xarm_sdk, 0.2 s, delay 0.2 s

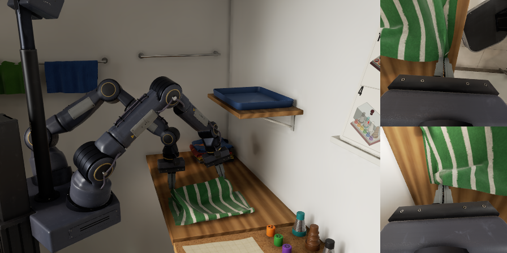R 608 -311 102, 24 -16 -96, -80 52 -29, 2. L 436 -173 70, 0 0 -100, -84 55 0, 2. Base. Camera -507 -1202 729, 69 67 -27, 69 -72 -1
right.set_servo_cartesian([607.6, -311.1, 101.5, -163.2, -0.1, -123.1])
right.set_gripper_position(13)
left.set_servo_cartesian([436.3, -172.9, 70.2, 180.0, 0.0, -123.1])
left.set_gripper_position(17)
base.move(0.0, 0.0, 0.0)

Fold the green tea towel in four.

right.set_servo_cartesian([610.8, -308.2, 97.8, -163.9, 0.0, -123.1])
right.set_gripper_position(0)
left.set_servo_cartesian([443.7, -168.1, 56.1, 180.0, 0.0, -123.0])
left.set_gripper_position(8)
